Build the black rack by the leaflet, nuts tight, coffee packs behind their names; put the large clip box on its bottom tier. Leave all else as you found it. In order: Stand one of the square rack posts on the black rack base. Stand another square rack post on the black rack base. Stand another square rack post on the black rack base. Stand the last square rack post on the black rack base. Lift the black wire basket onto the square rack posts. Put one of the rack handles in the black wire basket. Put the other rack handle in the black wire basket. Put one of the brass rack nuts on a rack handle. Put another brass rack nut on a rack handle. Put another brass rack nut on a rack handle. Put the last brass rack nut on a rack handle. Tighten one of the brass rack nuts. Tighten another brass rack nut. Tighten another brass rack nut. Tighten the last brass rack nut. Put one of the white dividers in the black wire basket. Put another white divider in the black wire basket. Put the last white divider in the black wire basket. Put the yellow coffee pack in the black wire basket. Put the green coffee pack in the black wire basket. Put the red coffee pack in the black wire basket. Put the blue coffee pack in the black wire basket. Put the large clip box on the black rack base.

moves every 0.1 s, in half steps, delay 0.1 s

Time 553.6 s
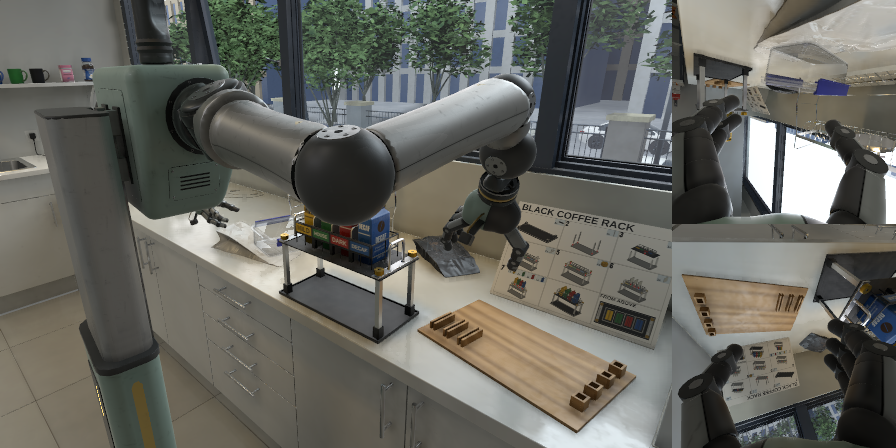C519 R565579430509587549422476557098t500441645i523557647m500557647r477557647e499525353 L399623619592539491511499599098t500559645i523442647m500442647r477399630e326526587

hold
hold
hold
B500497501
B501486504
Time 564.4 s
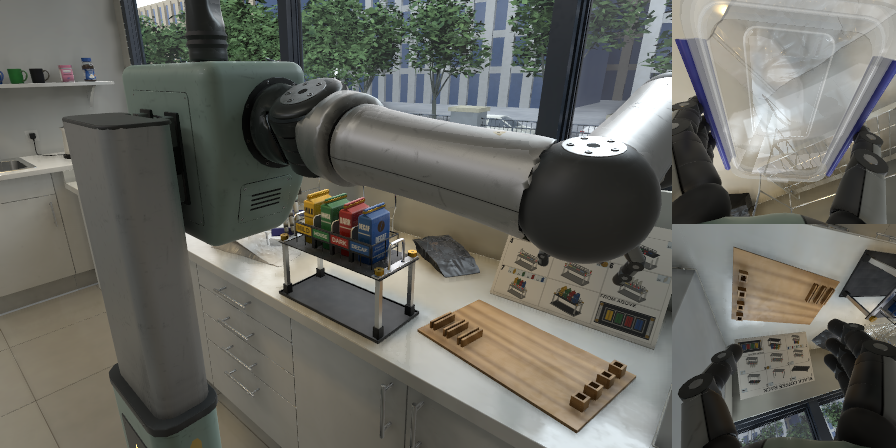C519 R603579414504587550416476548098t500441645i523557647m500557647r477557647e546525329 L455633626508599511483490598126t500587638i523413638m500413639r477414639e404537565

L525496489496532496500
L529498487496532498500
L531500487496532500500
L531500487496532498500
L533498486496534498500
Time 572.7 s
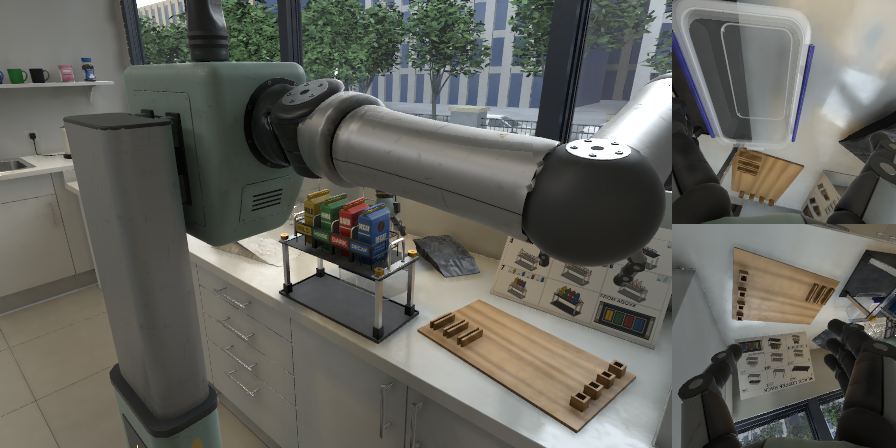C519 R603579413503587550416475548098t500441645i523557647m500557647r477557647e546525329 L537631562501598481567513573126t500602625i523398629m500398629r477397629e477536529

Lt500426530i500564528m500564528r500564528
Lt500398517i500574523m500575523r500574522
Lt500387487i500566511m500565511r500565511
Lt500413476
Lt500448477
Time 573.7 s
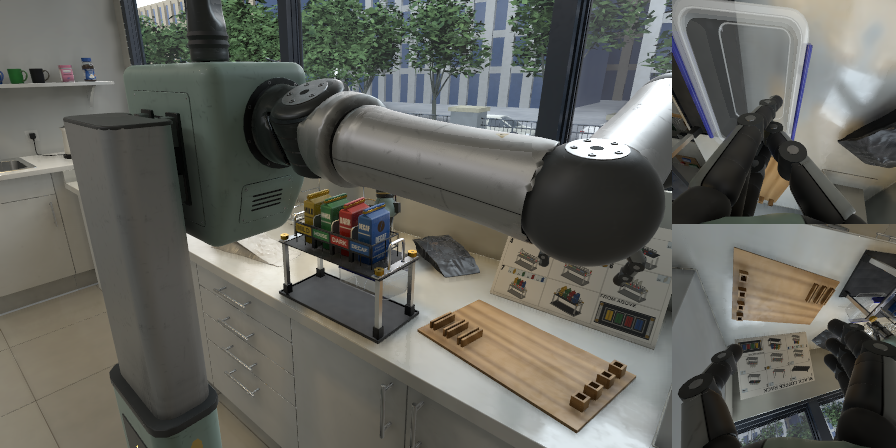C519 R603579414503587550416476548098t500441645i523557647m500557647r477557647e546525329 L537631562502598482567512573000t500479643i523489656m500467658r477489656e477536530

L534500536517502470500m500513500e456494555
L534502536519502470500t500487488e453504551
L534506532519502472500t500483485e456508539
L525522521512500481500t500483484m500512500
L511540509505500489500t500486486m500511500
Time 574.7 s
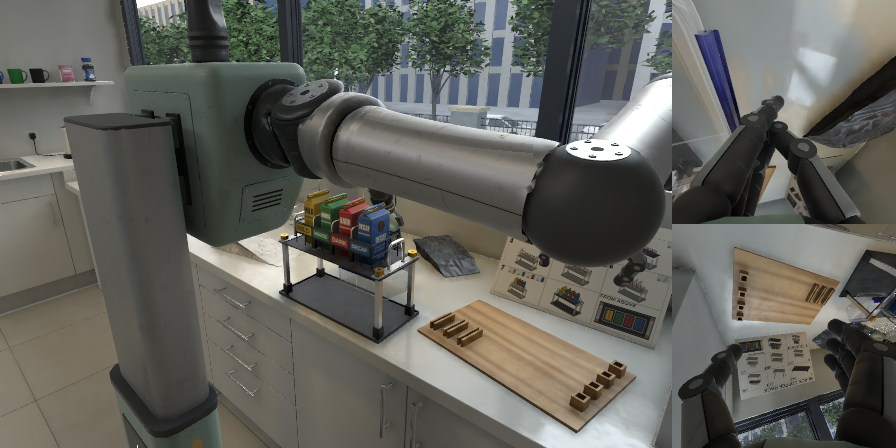C519 R603579413503587550416475548098t500441645i523557647m500557647r477557647e546525329 L550645574531595499567479571000t500479641i523491656m500466658r477490656e469544536

L469500475492498505500
L469498473493500507500m500508500
L471498473493500507500t500488489m500507499
L473500473493500507500m500507499
L473500473493500507500m500507499
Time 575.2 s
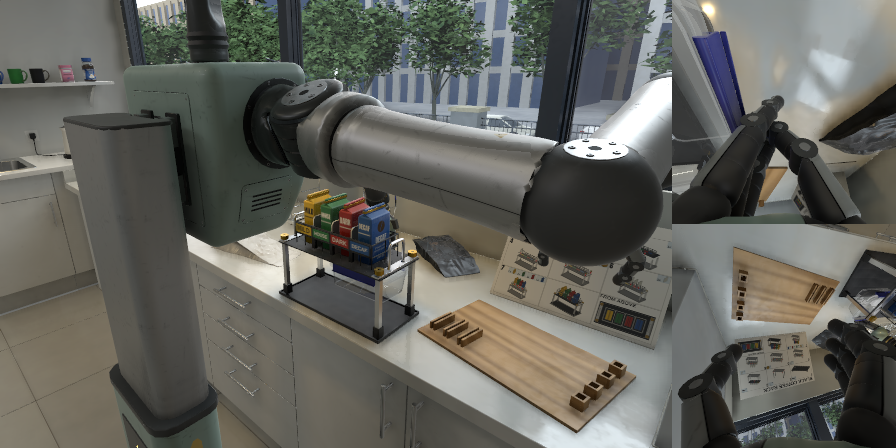C519 R603579414504587550416476548098t500441645i523557647m500557647r477557647e546525329 L543646567525596493567487573000t500480641i523491656m500466658r477490656e463542542

L471498473492500505500t500488489m500508498
L471498475492500505500t500487489m500508498
L471500475493500507500m500505498
L473500475493500507500t500491492m500508498
L473500475493500507500t500491492m500512498
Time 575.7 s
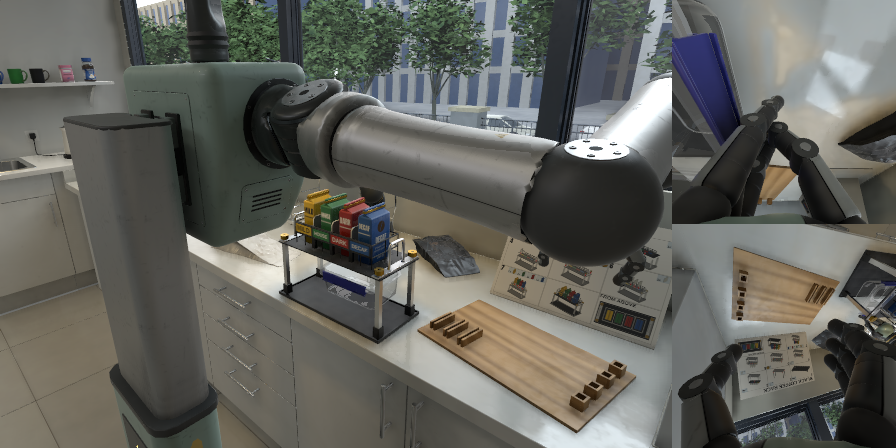C519 R603579414503587550416476548098t500441645i523557647m500557647r477557647e546525329 L537646561521597487568495573000t500478639i523491656m500468657r477490656e459541546

L473498475493500507500t500493494m500511499
L471500473493500507500t500491492
L473500475494500505500
L475500477494500505500t500493493m500510500
L476498481492500505500t500493492m500510500
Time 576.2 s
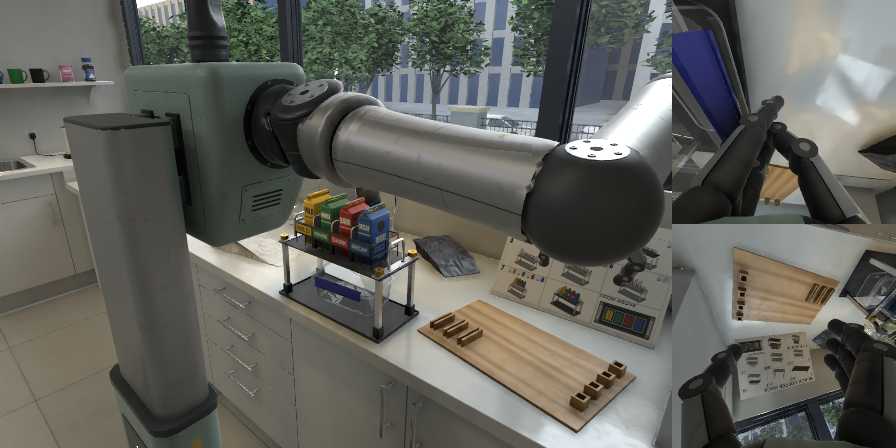C519 R603579413503587550416475548098t500441645i523557647m500557647r477557647e546525329 L530647554514597481568504574000t500477638i523491656m500468656r477490656e455541549

L489492493498500502500t500492492
L505484508504500498500t500493493m500510500
L516466516507500493500
L519448522509500491500t500491491m500511500
L516432520t500491491m500509500
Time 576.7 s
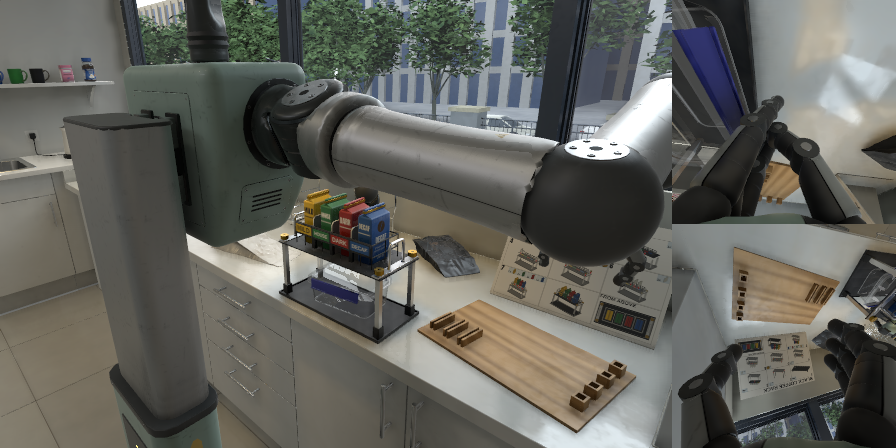C519 R603579414503587550416476548098t500441645i523557647m500557647r477557647e546525329 L529643553514597481568504574000t500477637i523491656m500468657r477490656e453539551

L512422515t500492493m500510499
L509428509t500492493
L505442508t500491492
L500466504t500493494m500510499
L498486502t500491493m500509499
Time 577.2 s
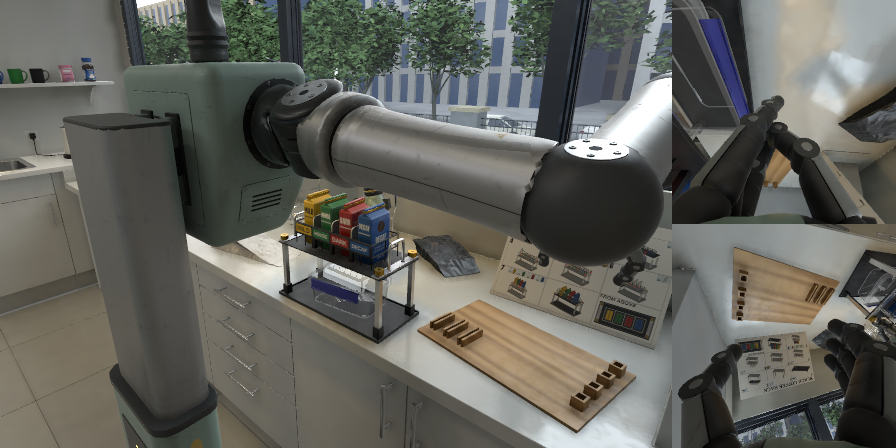C519 R603579413503587550416476548098t500441645i523557647m500557647r477557647e546525329 L533625557517597484568501574000t500477637i523491656m500468657r477490656e452529554

Lt500493494m500510499
Lt500491492m500509500
Lt500492493
Lt500491492
L498498498t500493493
L498498500
Lm500511499
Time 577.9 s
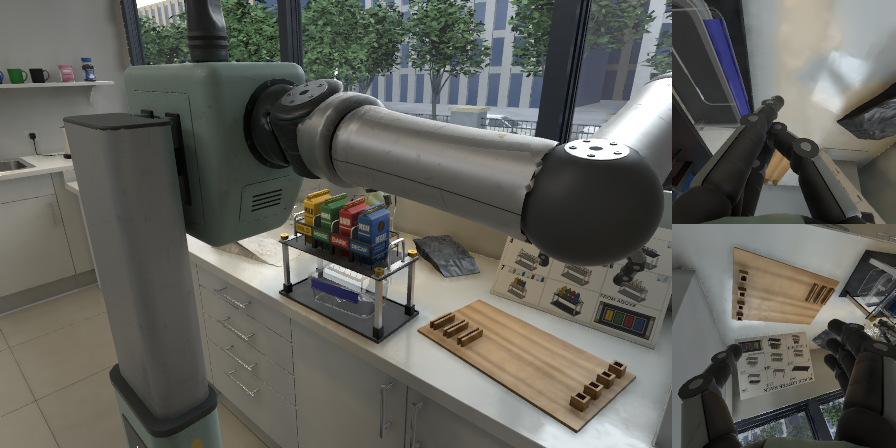C519 R603579414503587550416476548098t500441645i523557647m500557647r477557647e546525329 L534624557517597484568501574000t500477637i523491656m500467657r477490656e453528554

Lt500491493m500510499
Lm500511499
Lt500493494m500510499
L492496503502502500500t500492493m500512498
L475488511t500493494m500510499
L456476523502504502500t500492493m500510499
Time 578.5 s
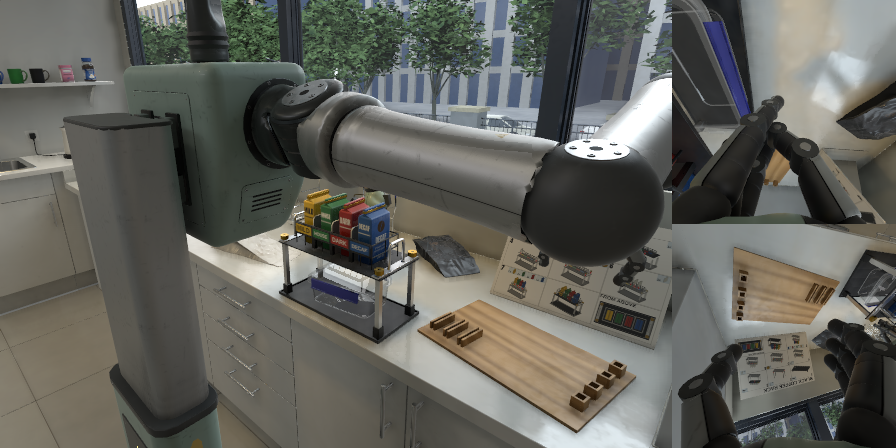C519 R603579413503587550416476548098t500441645i523557647m500557647r477557647e546525329 L533623558516597484568500573000t500476637i523491656m500468656r477490656e452528554

L438466535504506504500t500494494
L422460543506506503500t500493494m500510500
L417458548507508505500t500492492
L419458547505508506500
L419456545505508506500t500494494
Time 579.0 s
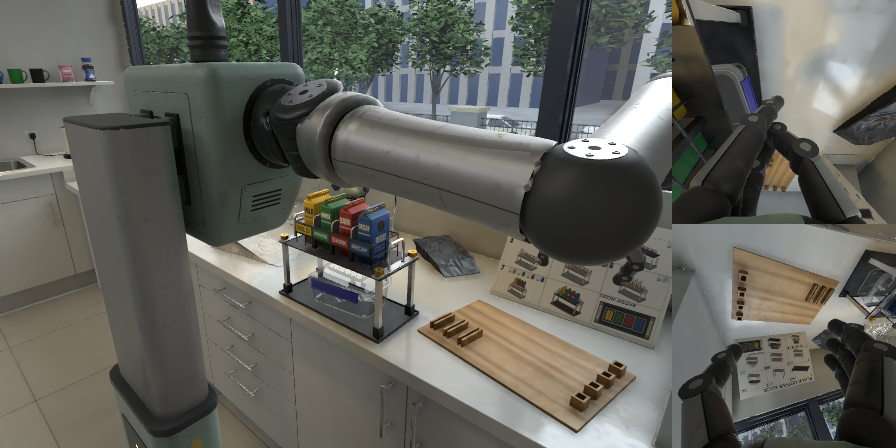C519 R603579414503587550416476548098t500441645i523557647m500557647r477557647e546525329 L517615568513598488572499569000t500476637i523491656m500467656r477490656e438521561

L417456546505508506500t500493494m500512499e445454514
L417456548505508506500t500492493m500511499e449444510
L417456548507508505500t500493494e450446506
L417458546507506505500e452456503
L415458548505506506500m500512498e452466501
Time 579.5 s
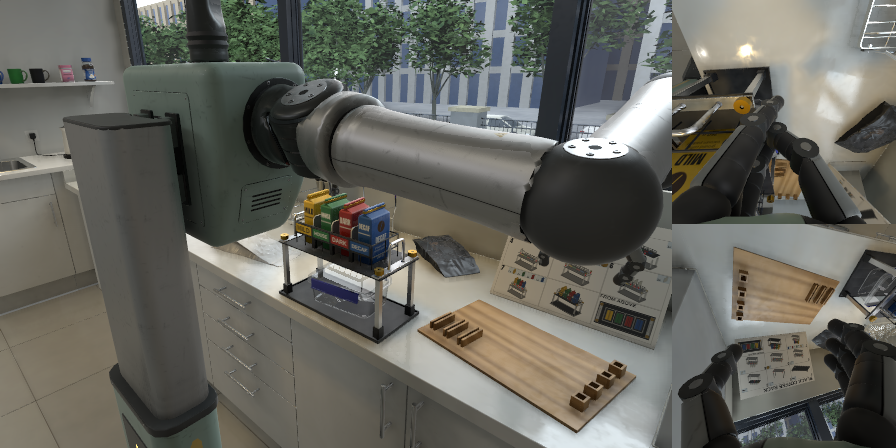C519 R603579414503586550416475548098t500441645i523557647m500557647r477557647e546525329 L492602582507600493578499563000t500476636i523491656m500468656r477490656e421509565

L419458547505508506500t500491493m500510499e454472499
L419458547507508507500e459468496
L422458545507508505500t500494495m500510500e463464494
L428462540505506506500t500494494e465472494
L443472531504504504500t500493493e473484495
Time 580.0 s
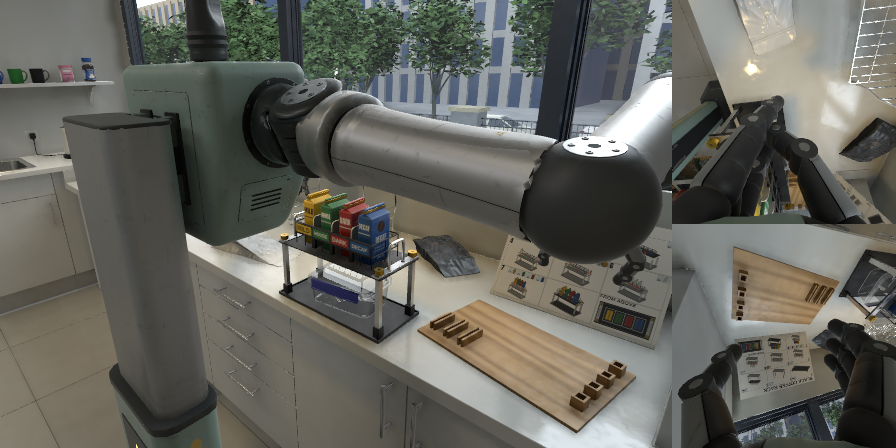C519 R603579414503587550416476548098t500441645i523557647m500557647r477557647e546525329 L471591595502600498582499558000t500475636i523491656m500467656r477490656e406499565

L462480520t500494495m500513499
L479490508500502502500m500511499
Lt500492494
Lt500494495
Lt500494494
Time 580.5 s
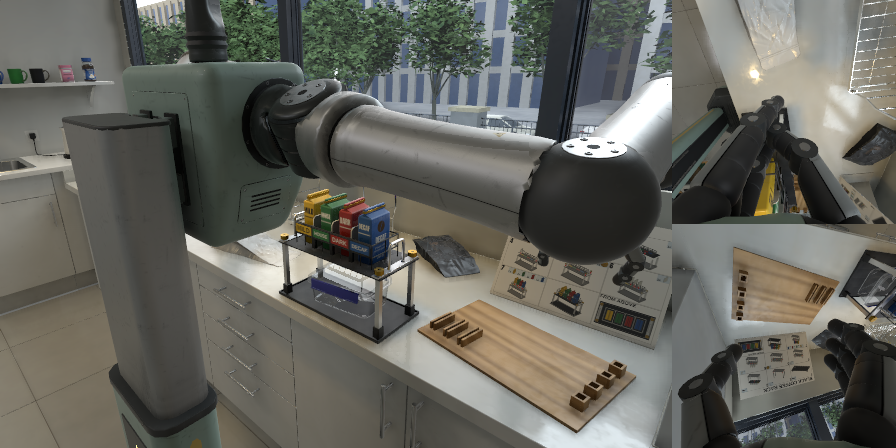C519 R603579414503587550416476548098t500441645i523557647m500557647r477557647e546525329 L464587599500600500583500556000t500475637i523491656m500467656r477490656e401497564

Lt500492493
Lt500494494m500511500
hold
Lt500493494
Lt500490491m500513498
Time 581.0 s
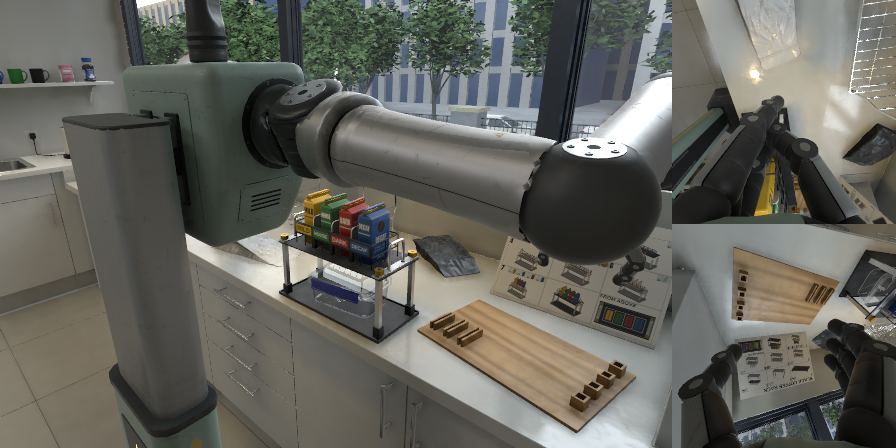C519 R603579414503587550416476548098t500441645i523557647m500557647r477557647e546525329 L464587599500600500583500556000t500476636i523491656m500467657r477490656e401497564

Lt500492493m500511499
Lt500493494
Lt500491492m500511499
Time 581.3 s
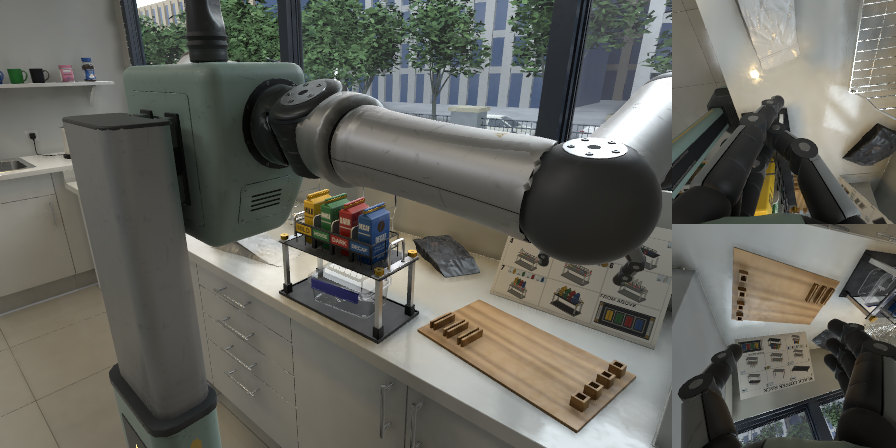C519 R603579414503587550416476548098t500441645i523557647m500557647r477557647e546525329 L464587599500600500583500556000t500475636i523491656m500467656r477490656e401497564

Lt500494495
Lt500493495
hold
Lt500494495
Lt500493493
Lt500494494
Lt500494494
hold
hold
hold
Lt500493494
Lt500495496
Lt500493494
Lt500493495
Lt500494495
Lt500494494
Lt500491491
Lt500494494m500511500
hold
hold
Lt500494495m500512499
hold
Lt500493494
Lt500494495
Lt500493495m500511499
Lt500491492
Lt500493495
hold
Lm500512498
Lm500512499
hold
Lt500495494
hold
Lm500512500
hold
Lt500494495
hold
Lt500494495
Lt500493494m500511499
Lm500514498
Lt500494495m500511499
Lt500493495m500511499
Lt500494495
hold
Lt500493494
Lt500495495m500511500
hold
hold
hold
hold
Lm500513498
Lm500512499
Lm500511499
hold
hold
hold
Lt500495496m500511499
hold
hold
Lt500493494
hold
hold
hold
hold
hold
Lt500494495
hold
hold
hold
hold
hold
hold
Lm500511498
hold
Lm500511499
hold
Lm500512500
Lm500512500
Lt500494495
hold
Lm500512499
hold
Lt500494495
hold
hold
hold
hold
hold
Lm500512498
Lt500494496
Lt500494495
Lm500512499
Lm500512500
Lt500495495
hold
hold
hold
Lm500512499
hold
hold
hold
hold
Lt500494496
hold
hold
Lt500495495
Lt500494495
hold
Lt500495494
Lm500512500
hold
hold
hold
hold
Lt500493494
Lt500491492m500511499
Lt500493494
hold
Lt500493495
Lt500491493
Lt500494496m500512499
hold
Lt500494495m500512498
Lt500495496
Lt500494495m500512499
hold
Lt500495495
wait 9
Lt500494496m500512499
hold
hold
hold
Lt500495495
hold
Lm500513500
done
